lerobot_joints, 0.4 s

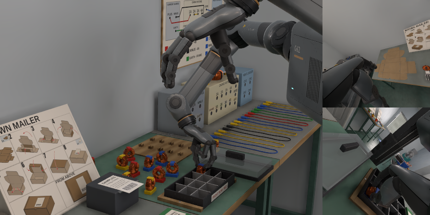R joints 40 90 -88 95 -50 66 22, 315 -338 55, 8 18 -98, -80 60 5, 16, tips 16 30 123, 25 63 125, 6 63 124, -14 42 56. L joints 19 90 17 123 87 -90 38, 493 352 503, 0 0 -100, -100 0 0, 96, tips 17 13 122, 29 -106 123, 6 -107 125, -18 -107 121. Torso joints 737. Base. Camera 690 1203 687, -14 -95 -27, -99 14 1
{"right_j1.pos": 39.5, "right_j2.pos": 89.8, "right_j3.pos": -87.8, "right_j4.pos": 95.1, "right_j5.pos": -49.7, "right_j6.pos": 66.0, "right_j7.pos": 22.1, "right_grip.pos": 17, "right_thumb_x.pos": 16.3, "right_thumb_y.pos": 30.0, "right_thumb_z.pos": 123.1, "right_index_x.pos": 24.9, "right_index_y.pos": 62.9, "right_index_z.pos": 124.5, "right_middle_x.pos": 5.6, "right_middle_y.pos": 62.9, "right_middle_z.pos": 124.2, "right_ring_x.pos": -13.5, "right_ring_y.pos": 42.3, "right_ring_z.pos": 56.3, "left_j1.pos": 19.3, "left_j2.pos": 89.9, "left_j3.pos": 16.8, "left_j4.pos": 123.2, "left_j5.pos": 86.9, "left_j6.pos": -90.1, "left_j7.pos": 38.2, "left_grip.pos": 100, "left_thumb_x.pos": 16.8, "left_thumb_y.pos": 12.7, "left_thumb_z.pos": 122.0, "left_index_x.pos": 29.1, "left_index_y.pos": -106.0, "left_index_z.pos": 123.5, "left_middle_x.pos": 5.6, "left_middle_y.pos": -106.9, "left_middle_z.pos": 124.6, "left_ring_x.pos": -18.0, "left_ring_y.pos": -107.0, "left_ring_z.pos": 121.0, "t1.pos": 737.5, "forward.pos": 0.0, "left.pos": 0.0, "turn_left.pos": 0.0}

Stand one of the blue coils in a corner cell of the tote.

{"right_j1.pos": 39.7, "right_j2.pos": 90.6, "right_j3.pos": -87.6, "right_j4.pos": 95.9, "right_j5.pos": -49.7, "right_j6.pos": 66.2, "right_j7.pos": 22.4, "right_grip.pos": 26, "right_thumb_x.pos": 16.2, "right_thumb_y.pos": 24.3, "right_thumb_z.pos": 123.3, "right_index_x.pos": 25.1, "right_index_y.pos": 68.3, "right_index_z.pos": 124.6, "right_middle_x.pos": 5.6, "right_middle_y.pos": 68.4, "right_middle_z.pos": 124.4, "right_ring_x.pos": -13.3, "right_ring_y.pos": 42.0, "right_ring_z.pos": 57.0, "left_j1.pos": 19.2, "left_j2.pos": 89.9, "left_j3.pos": 17.0, "left_j4.pos": 123.2, "left_j5.pos": 86.9, "left_j6.pos": -90.2, "left_j7.pos": 38.2, "left_grip.pos": 100, "left_thumb_x.pos": 16.8, "left_thumb_y.pos": 12.6, "left_thumb_z.pos": 122.0, "left_index_x.pos": 29.1, "left_index_y.pos": -106.0, "left_index_z.pos": 123.5, "left_middle_x.pos": 5.6, "left_middle_y.pos": -106.9, "left_middle_z.pos": 124.6, "left_ring_x.pos": -18.0, "left_ring_y.pos": -107.0, "left_ring_z.pos": 121.0, "t1.pos": 737.4, "forward.pos": -0.1, "left.pos": -0.1, "turn_left.pos": 0.0}
